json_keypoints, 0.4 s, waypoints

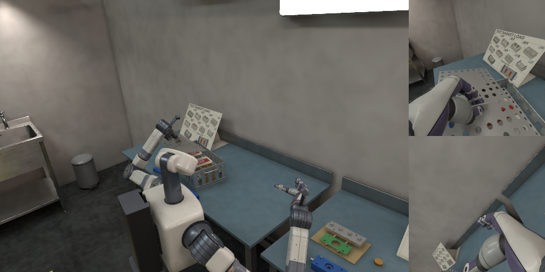R 533 -132 264, 4 100 6, 99 -3 -13, 96, tips 15 -12 123, 21 106 124, 4 106 125, -13 107 122, -28 104 102. L 345 659 244, 53 2 -85, 0 -100 -3, 0, tips 15 -40 124, 23 -55 125, 7 -54 126, -10 -43 56, -22 -42 51. Base. Camera -250 -949 1013, 40 82 -41, 88 -47 -9
{"right": {"points": [529.2, -252.0, 256.7, 476.0, -130.7, 271.4, 590.9, -133.8, 256.0], "thumb": [14.9, -12.1, 123.1], "index": [21.1, 105.7, 124.2], "middle": [3.9, 106.3, 125.3], "ring": [-12.5, 106.7, 121.6], "little": [-28.1, 104.4, 102.2]}, "left": {"points": [282.2, 656.2, 345.8, 345.4, 649.2, 243.6, 345.5, 669.2, 244.2], "thumb": [15.2, -40.2, 124.3], "index": [23.1, -54.8, 125.3], "middle": [7.0, -53.8, 125.6], "ring": [-9.9, -43.0, 56.3], "little": [-21.7, -41.6, 50.7]}, "base": [0.0, 0.0, 0.000]}

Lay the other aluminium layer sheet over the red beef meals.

{"right": {"points": [529.4, -252.4, 256.7, 476.2, -131.1, 271.2, 591.1, -134.2, 255.9]}, "left": {"points": [358.3, 605.6, 342.4, 415.9, 594.9, 237.2, 416.7, 614.9, 237.5], "thumb": [17.1, -56.7, 117.8], "index": [22.0, -47.7, 123.2], "middle": [6.0, -45.7, 121.6], "ring": [-10.0, -43.2, 56.2], "little": [-21.0, -40.9, 51.1]}}
